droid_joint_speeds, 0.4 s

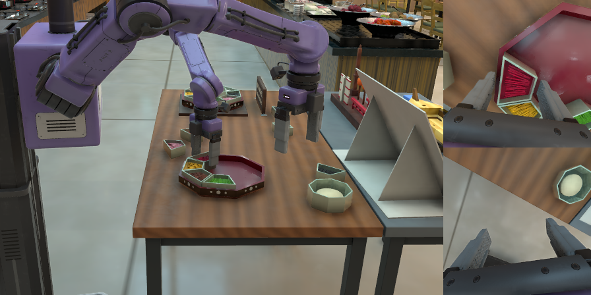R joints 147 35 19 85 114 86 -133, 550 -350 1028, 0 0 -100, 86 50 0, 94. L joints 108 17 60 106 81 74 89, 415 15 843, -1 0 -100, 47 -88 0, 72. Torso joints 713. Base. Camera 175 -1286 1413, 20 90 -38, 98 -20 3

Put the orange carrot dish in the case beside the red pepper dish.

[0.00, 0.00, 0.00, 0.00, 0.00, 0.00, 0.00, 0.00, 0.20, 0.31, -0.03, 0.22, 0.05, 0.09, -0.31, 0.23, 0.000, 0.000, 0.000, 0.000]
